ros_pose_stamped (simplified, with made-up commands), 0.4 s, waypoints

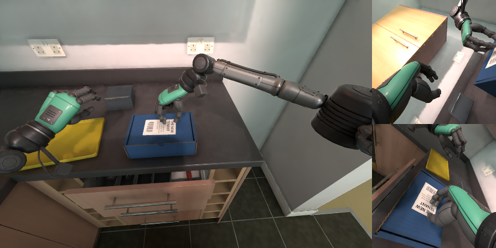R 521 17 97, 0 3 -100, 7 100 3, 24, tips 15 27 124, 23 67 126, 6 66 125, -10 40 66, -21 39 60. L 516 251 182, 89 -16 -42, -28 53 -80, 26, tips 15 -27 124, 24 -67 125, 6 -67 125, -10 -40 66, -22 -39 60. Base. Head -5 39. Camera 115 -6 454, 72 -6 -69, -8 -100 1
right_pose: {position: {x: 0.5206, y: 0.0172, z: 0.0970}, orientation: {x: -0.035, y: -0.999, z: -0.017, w: 0.002}}
right_gripper: {position: 0.0245}
right_thumb: {thumb_x: 0.0149, thumb_y: 0.0270, thumb_z: 0.1243}
right_index: {index_x: 0.0235, index_y: 0.0666, index_z: 0.1256}
right_middle: {middle_x: 0.0060, middle_y: 0.0664, middle_z: 0.1251}
right_ring: {ring_x: -0.0099, ring_y: 0.0401, ring_z: 0.0665}
right_little: {little_x: -0.0214, little_y: 0.0391, little_z: 0.0596}
left_pose: {position: {x: 0.5156, y: 0.2509, z: 0.1823}, orientation: {x: -0.367, y: 0.759, z: -0.317, w: 0.434}}
left_gripper: {position: 0.0256}
left_thumb: {thumb_x: 0.0154, thumb_y: -0.0265, thumb_z: 0.1243}
left_index: {index_x: 0.0235, index_y: -0.0673, index_z: 0.1254}
left_middle: {middle_x: 0.0063, middle_y: -0.0670, middle_z: 0.1250}
left_ring: {ring_x: -0.0097, ring_y: -0.0397, ring_z: 0.0664}
left_little: {little_x: -0.0216, little_y: -0.0393, little_z: 0.0599}
base: {forward: 0.0000, left: 0.0000, turn_left: 0.000}
head: {pan: -0.080, tilt: 0.688}

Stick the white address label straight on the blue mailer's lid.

right_pose: {position: {x: 0.4796, y: 0.0169, z: 0.0851}, orientation: {x: -0.034, y: -0.999, z: -0.018, w: 0.002}}
right_gripper: {position: 0.0244}
right_thumb: {thumb_x: 0.0151, thumb_y: 0.0266, thumb_z: 0.1242}
right_index: {index_x: 0.0235, index_y: 0.0661, index_z: 0.1255}
right_middle: {middle_x: 0.0060, middle_y: 0.0659, middle_z: 0.1251}
right_ring: {ring_x: -0.0100, ring_y: 0.0401, ring_z: 0.0656}
right_little: {little_x: -0.0211, little_y: 0.0391, little_z: 0.0597}
left_pose: {position: {x: 0.5150, y: 0.2505, z: 0.1830}, orientation: {x: -0.367, y: 0.759, z: -0.317, w: 0.435}}
left_gripper: {position: 0.0259}
left_thumb: {thumb_x: 0.0152, thumb_y: -0.0258, thumb_z: 0.1243}
left_index: {index_x: 0.0235, index_y: -0.0670, index_z: 0.1254}
left_middle: {middle_x: 0.0063, middle_y: -0.0671, middle_z: 0.1250}
left_ring: {ring_x: -0.0097, ring_y: -0.0397, ring_z: 0.0665}
left_little: {little_x: -0.0214, little_y: -0.0394, little_z: 0.0599}
base: {forward: -0.0001, left: -0.0001, turn_left: 0.000}
